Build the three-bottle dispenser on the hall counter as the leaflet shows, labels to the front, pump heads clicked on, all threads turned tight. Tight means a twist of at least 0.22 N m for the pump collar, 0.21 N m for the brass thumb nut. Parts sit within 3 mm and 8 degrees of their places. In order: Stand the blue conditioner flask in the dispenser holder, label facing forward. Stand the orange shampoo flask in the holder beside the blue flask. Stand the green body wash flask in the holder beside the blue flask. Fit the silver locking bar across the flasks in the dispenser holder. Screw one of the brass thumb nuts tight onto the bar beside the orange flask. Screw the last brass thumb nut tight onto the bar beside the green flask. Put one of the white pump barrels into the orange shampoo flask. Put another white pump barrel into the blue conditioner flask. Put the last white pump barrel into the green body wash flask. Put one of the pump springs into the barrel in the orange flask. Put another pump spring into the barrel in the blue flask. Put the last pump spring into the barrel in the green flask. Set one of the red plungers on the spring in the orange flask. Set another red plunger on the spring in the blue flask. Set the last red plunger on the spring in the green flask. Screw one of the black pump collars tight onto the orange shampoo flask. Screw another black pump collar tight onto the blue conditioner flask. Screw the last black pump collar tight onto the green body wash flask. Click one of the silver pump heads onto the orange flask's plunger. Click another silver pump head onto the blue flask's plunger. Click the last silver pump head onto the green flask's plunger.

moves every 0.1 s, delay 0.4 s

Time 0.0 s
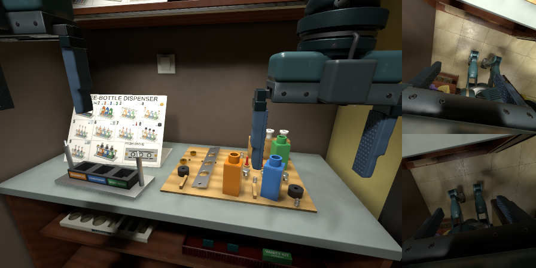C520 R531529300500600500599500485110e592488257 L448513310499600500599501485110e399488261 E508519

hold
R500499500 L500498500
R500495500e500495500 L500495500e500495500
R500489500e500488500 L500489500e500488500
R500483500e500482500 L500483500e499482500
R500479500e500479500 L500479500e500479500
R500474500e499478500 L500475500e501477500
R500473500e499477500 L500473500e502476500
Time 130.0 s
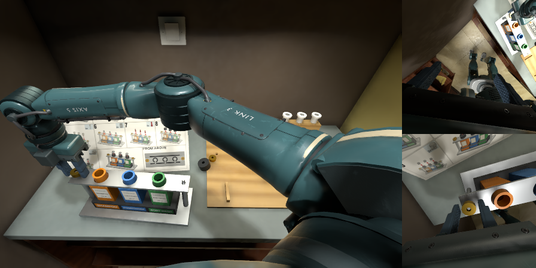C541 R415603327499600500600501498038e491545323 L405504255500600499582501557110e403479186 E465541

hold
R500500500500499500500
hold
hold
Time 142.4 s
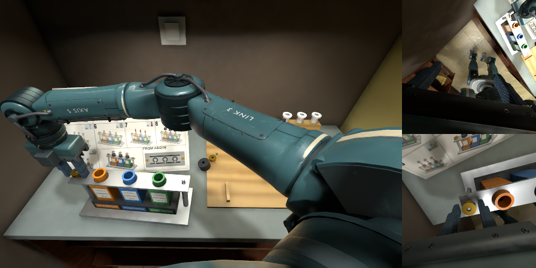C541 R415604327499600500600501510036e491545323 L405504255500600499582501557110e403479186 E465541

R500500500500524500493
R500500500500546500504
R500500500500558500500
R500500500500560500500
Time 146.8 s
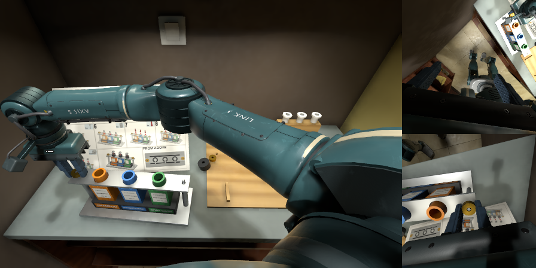C541 R415604327499600500400499499026e491546323 L405504255500600499582501557110e403479186 E465541

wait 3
R500486500
R503473502500497500500
R518469508500486500500
R536476515500474499500
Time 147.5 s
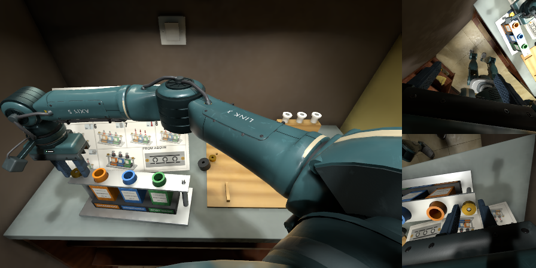C541 R415604327499600500400499500038e491546323 L405504255500600499582501557110e403479186 E465541

R548485521500466500500
R552493522499462499500
R553497522499461499500
R552497522500461499500
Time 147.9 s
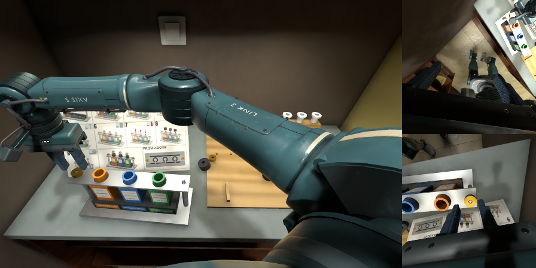C541 R420594329499600500401499487038e499541329 L405504255500600500582501557110e403479186 E465541

R552498522500461499500
R552498522499461499500
R553497522499461499500
R552497522500461500500
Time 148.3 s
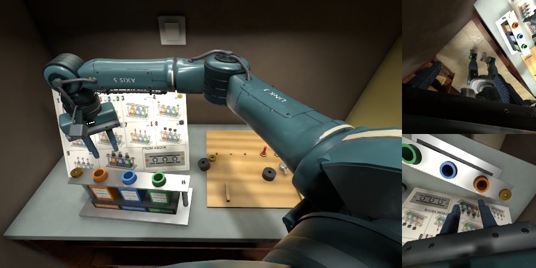C541 R441591338499600500421500438038e520540340 L405504255500600500582501557110e403479186 E465541

R551498522500461500500
R551500522500461499500
R552504522500461499500
R552510522499461499500
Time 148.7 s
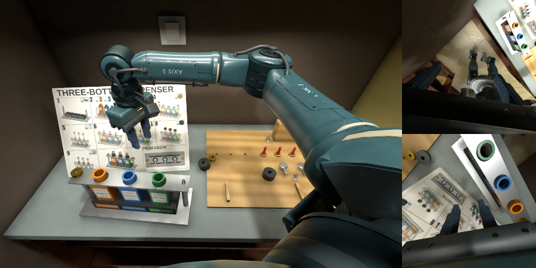C541 R463590347499600500466500406038e541540343 L405504255500600499582501557110e403479186 E465541

R550522520499462499500
R548533520500464499500
R540544516500470499500
R530548513500477500500
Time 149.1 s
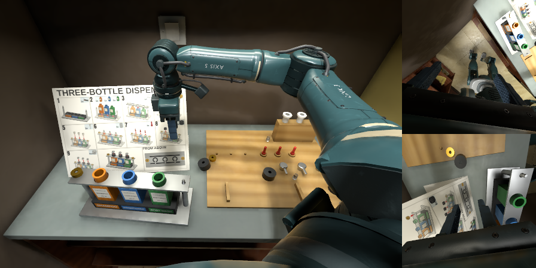C541 R484591357499600501521501402038e561541341 L405504255500600500582501557110e403479186 E465541

R523548509500482500500
R518541507500486500500
R512531505500491500500
R507521503500494500500
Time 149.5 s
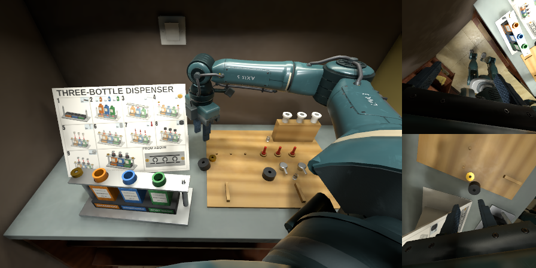C541 R502605364500600500563500422038e574546337 L405504255500600500582501557110e403479186 E465541

R504511502
hold
R500500500
hold
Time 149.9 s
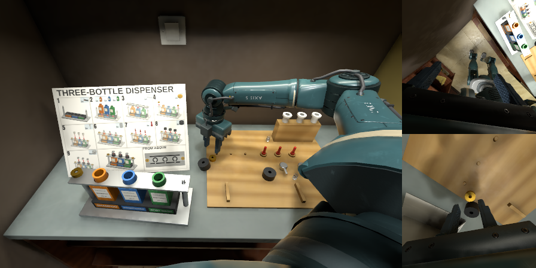C541 R509621367499600500575500434038e576550335 L405504255500600500582501557110e403479186 E465541

hold
R500512499
R501523499
R501527499
R501521500e496504501
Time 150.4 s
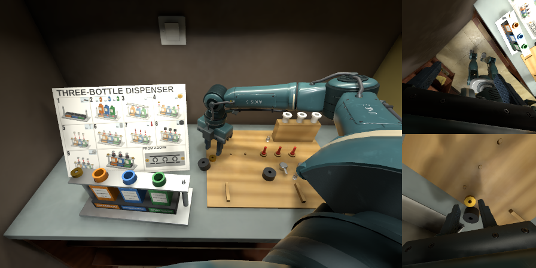C541 R510623367499600500576501436038e576550335 L405504255500600499582501557110e403479186 E465541

R500512500
hold
hold
R500500500500500500484
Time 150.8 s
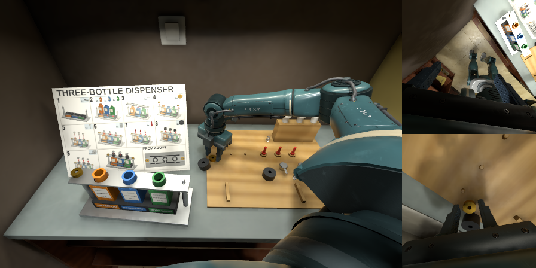C541 R510631367499600500576500436038e575553335 L405504255500600499582501557110e403479186 E465541

hold
hold
hold
hold
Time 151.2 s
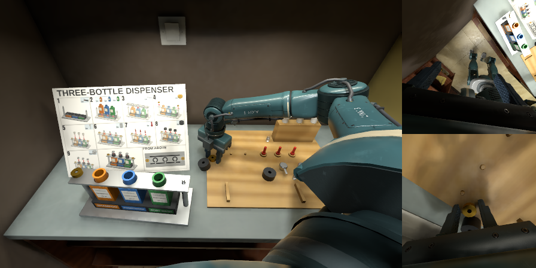C541 R510633367499600500576500435034e574553336 L405504255500600499582501557110e403479186 E465541

hold
R500484500
R499468498500497500500
R494454490500486500500
R488451480500473500500
R484457473500464500500
